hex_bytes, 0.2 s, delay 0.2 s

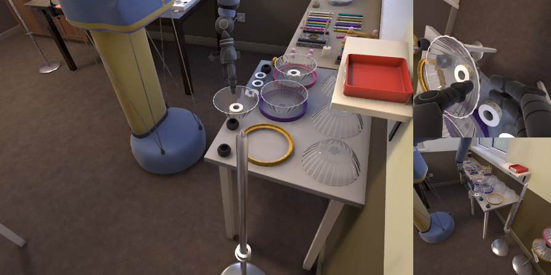R 42 700 972, 6 85 -52, -7 53 85, 30, tips 0 -28 176, 15 24 178, -15 24 178. Base. Camera 1500, -7 71 70, 99 10 0

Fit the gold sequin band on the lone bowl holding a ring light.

8007EE78B800800800D10800800800800800800800800800800800800
